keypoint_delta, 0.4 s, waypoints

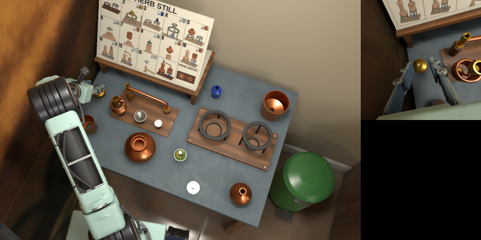R -329 1296 644, 18 83 53, 94 0 -33, 42. Base. Camera 1416, 0 93 36, 100 0 0

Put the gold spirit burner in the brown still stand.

R497533514485505490489505501
